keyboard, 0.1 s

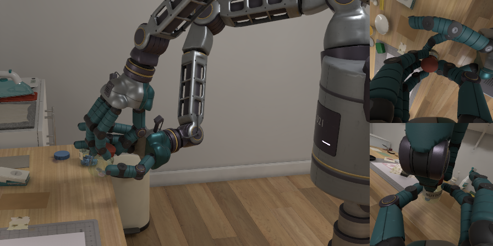R -222 651 1448, -73 -2 -69, -63 -36 68, 57, tips 0 -41 230, 37 125 232, 0 44 236, -37 125 232. L -210 603 1445, -36 93 3, 78 29 56, 48, tips 0 34 230, 37 -18 231, 0 -42 236, -37 -20 231. Camera 796, 1 34 94, 100 -2 0

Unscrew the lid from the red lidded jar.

R> x15 L> i4 q10 l1 x15
